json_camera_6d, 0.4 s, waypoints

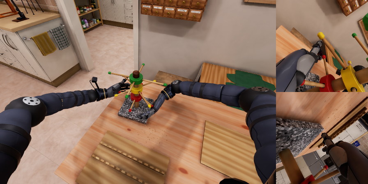R 12 73 656, -99 -2 13, -5 98 -19, 0, tips 56 104 75, 21 106 124, 4 107 126, -13 107 121, -32 103 103. L -43 -7 699, 96 22 -16, -26 58 -77, 0, tips 56 -104 75, 21 -105 125, 4 -106 126, -12 -107 122, -32 -102 104. Base. Head -10 47. Camera 640, 0 -68 -73
{"right": {"position": [0.012, 0.073, 0.656], "rotation": [0.127, 0.199, 0.972, -0.050, 0.980, -0.195], "gripper": 0.000, "thumb": [0.056, 0.104, 0.075], "index": [0.021, 0.106, 0.124], "middle": [0.004, 0.107, 0.126], "ring": [-0.013, 0.107, 0.121], "little": [-0.032, 0.103, 0.103]}, "left": {"position": [-0.043, -0.007, 0.699], "rotation": [0.080, -0.785, -0.615, -0.262, 0.579, -0.772], "gripper": 0.000, "thumb": [0.056, -0.104, 0.075], "index": [0.021, -0.105, 0.125], "middle": [0.004, -0.106, 0.126], "ring": [-0.012, -0.107, 0.122], "little": [-0.032, -0.102, 0.104]}, "base": [0.000, 0.000, 0.000], "head": [-0.169, 0.819]}

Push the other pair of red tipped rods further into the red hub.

{"right": {"position": [0.018, 0.073, 0.656], "rotation": [0.065, 0.199, 0.978, 0.078, 0.976, -0.204], "gripper": 0.000, "thumb": [0.056, 0.104, 0.075], "index": [0.021, 0.106, 0.124], "middle": [0.004, 0.107, 0.126], "ring": [-0.013, 0.107, 0.121], "little": [-0.032, 0.104, 0.102]}, "left": {"position": [-0.044, -0.007, 0.699], "rotation": [0.079, -0.785, -0.615, -0.262, 0.578, -0.773], "gripper": 0.000, "thumb": [0.056, -0.104, 0.075], "index": [0.021, -0.106, 0.124], "middle": [0.004, -0.106, 0.126], "ring": [-0.012, -0.107, 0.122], "little": [-0.032, -0.104, 0.103]}, "base": [0.000, 0.000, 0.000], "head": [-0.169, 0.819]}
